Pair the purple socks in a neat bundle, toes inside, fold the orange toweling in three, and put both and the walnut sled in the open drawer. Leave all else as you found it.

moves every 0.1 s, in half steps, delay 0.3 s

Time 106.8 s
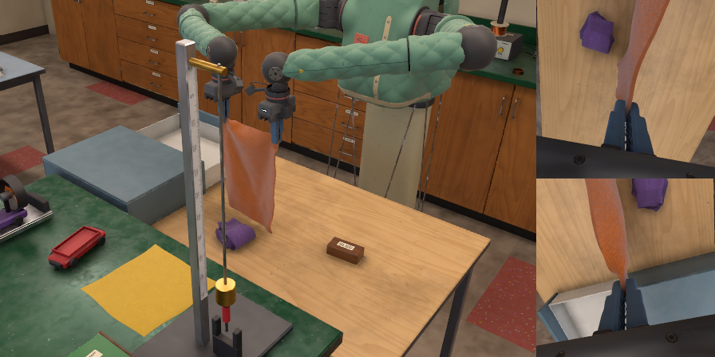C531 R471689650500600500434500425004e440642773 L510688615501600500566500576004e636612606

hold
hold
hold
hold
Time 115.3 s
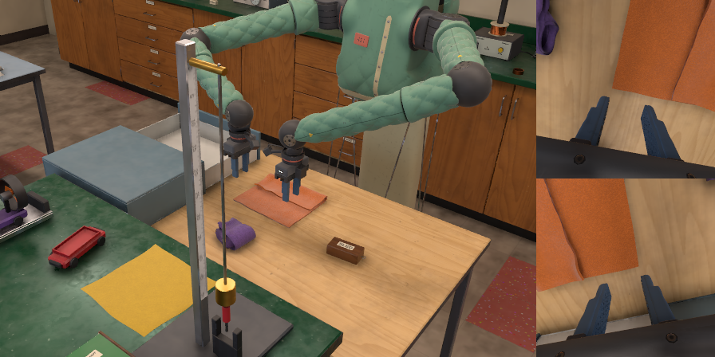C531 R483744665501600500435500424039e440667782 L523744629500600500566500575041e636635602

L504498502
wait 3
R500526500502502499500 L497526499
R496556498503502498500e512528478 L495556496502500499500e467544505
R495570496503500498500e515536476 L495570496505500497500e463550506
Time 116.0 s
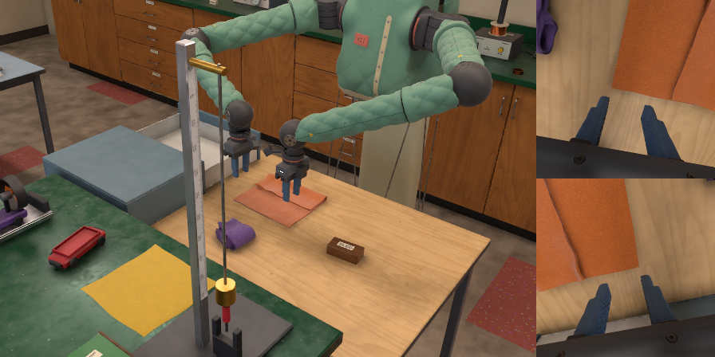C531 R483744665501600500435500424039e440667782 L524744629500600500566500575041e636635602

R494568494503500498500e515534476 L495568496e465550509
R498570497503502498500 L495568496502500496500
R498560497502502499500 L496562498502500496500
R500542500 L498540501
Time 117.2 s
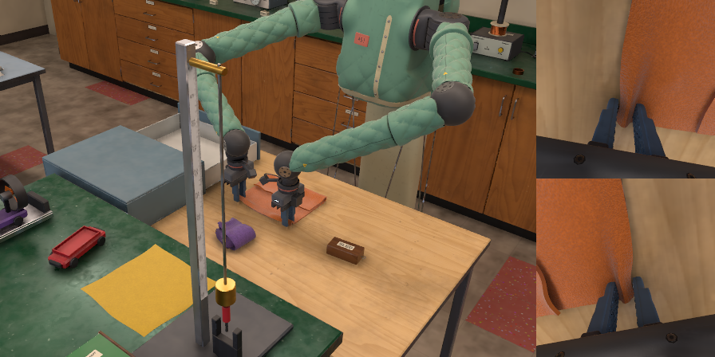C531 R482768664504600504434506425011e443679779 L522768629503600504566495575011e628650604

R509504511500500500500 L510504508
R508504509 L507504507
hold
L504504502500500500490
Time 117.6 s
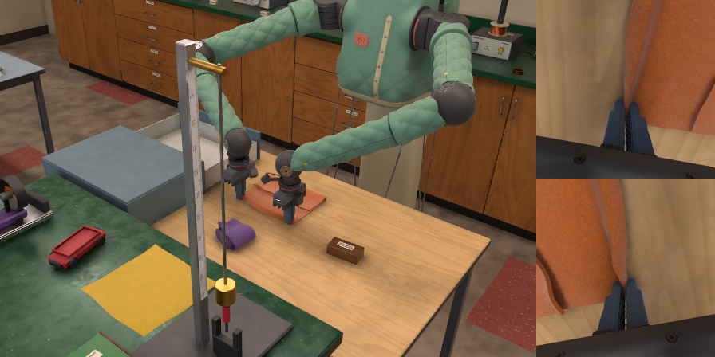C531 R483768666503600504434505425005e443679780 L523768630503600504566495575005e629649604

hold
R504498507500500500500 L505498504498500501500
R512474514496500505500 L511474512493500504500
R519448521489500509500 L520448523489500509500
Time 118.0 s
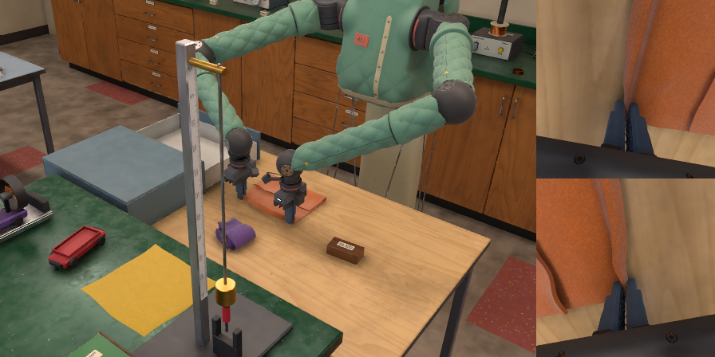C531 R484768666503600504434505425005e443679780 L524768630503600504566495575004e629649604

R527434530486500512500e487470523 L527434530486500512500
R533436536486500512500 L533438538486500512500
R537446541488500511500 L535446542488500511500e524472496
R540458546488500511500 L540458546488500511500e522480497
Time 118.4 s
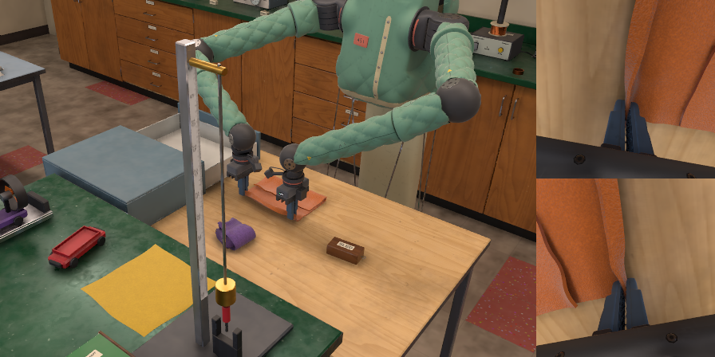C531 R486762669499600499434498425005e440674785 L526761633498600498566502575004e635643602

R541470547486500512500 L540472550488500511500e518488498
R547480548486500512500 L543482551486500512500e518500498
R547494553487500513500 L545494554486500512500e515510497
R547506553487500513500 L547506556484500513500e506520498
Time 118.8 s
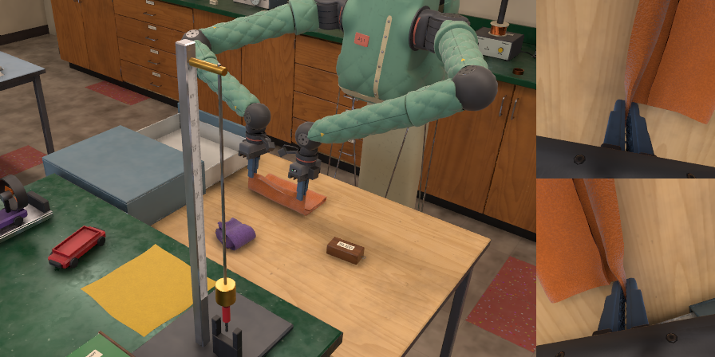C531 R496750679489599487435483426005e438671793 L536751644489599488565517574004e642637601

R545522549486500512500 L544522552484500513500
R542536544484500513500 L540536546484500513500
R534548537486500514500 L532548537484500513500
R526552528484500513500 L524552529484500513500
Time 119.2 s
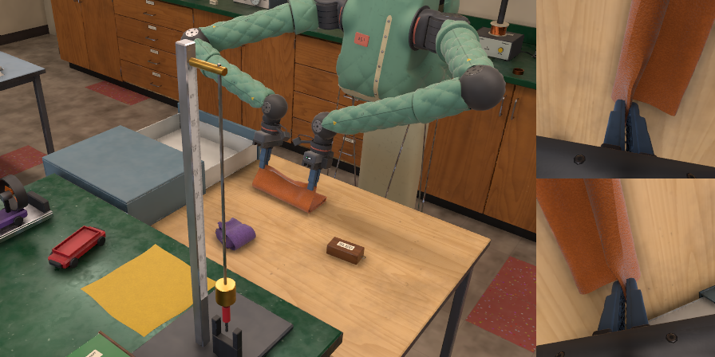C531 R504751689481596479436472428005e438674798 L544751654481596478563529572004e645640601

R514534514 L514534517491500508500
hold
R502498503
hold
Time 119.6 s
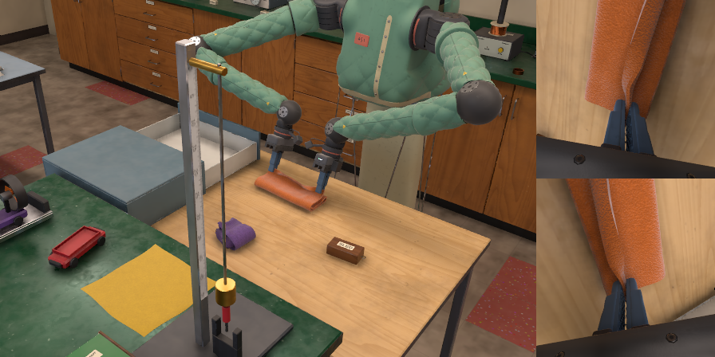C531 R511761696473591469439459432005e440683800 L550761661473591469560541568004e644652601

R501498502499500503500
hold
L503498501
R503500501 L503502501
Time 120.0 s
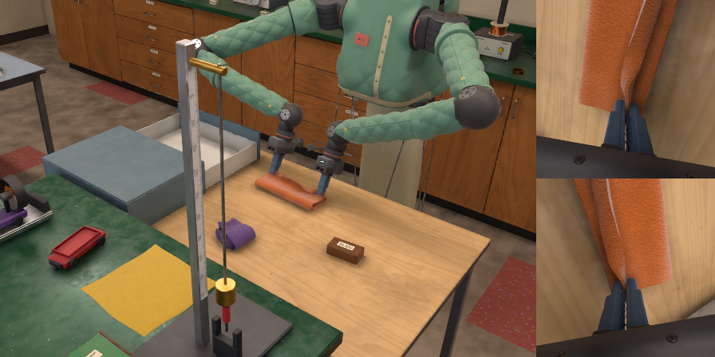C531 R511762696472591469440458432005e440683800 L550762661472591469560542568004e644652601

R503502501500500500521 L501502502498500501521
hold
hold
R501496502
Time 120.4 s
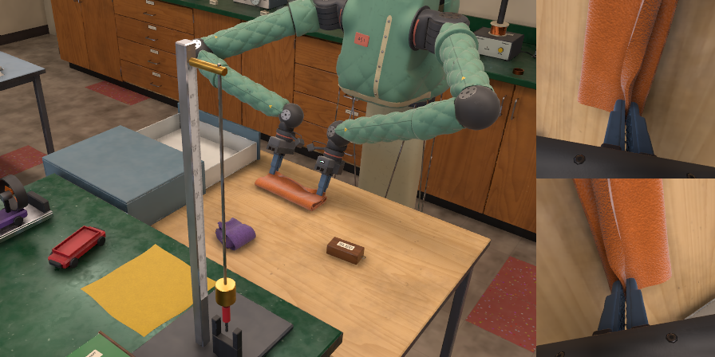C531 R511762696472591469440458432005e441683800 L550762661472591468560542568004e644652601

hold
hold
R507482507 L507482507e497488499
R518452519500502500500e494480499 L518452519500498500500e504472495
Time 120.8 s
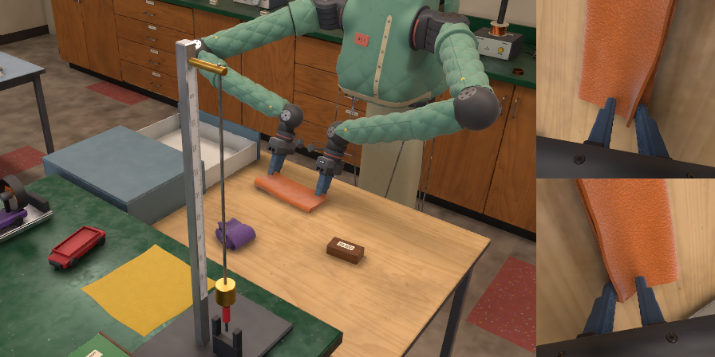C531 R511762696472591469440458432026e441683800 L550762661472590468560543568025e644653601

R519444521501516494504e496482493 L521444520504484499504e508476497
R508460512504538488500e503500486 L513460508513462498500e504496499
R497478499506554484503e507516481 L502478496517446496508e500510500
R492484491506558484500e508518480 L492482488518442495500e498514501
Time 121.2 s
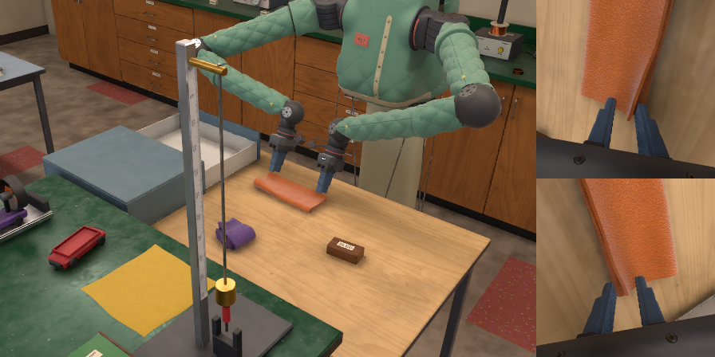C531 R513756699472591469438458433026e440680800 L552756664473591468558542569025e645648601

R488484489506560484504e508518483 L489482488519440497504e500514500
R489482488506558484500e507516486 L492482488518442498500e503512501
R491480489507560481504e508516487 L493482490518442498504e503514501
R491480489505560482500 L492480488519442497500e506514501
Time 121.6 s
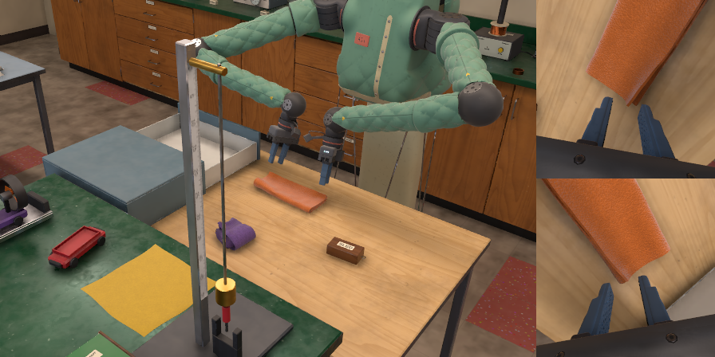C531 R512751698474596486410471466037e441684797 L552751662489596473522529593037e646650601

R492482488505558482504 L489482488519442497503e506516501
R491482487506558484500 L488482489519442497500e506516501
R491482487506556484504 L488482489518444498504e506512501
R493482486505558482500 L488480489517442496500
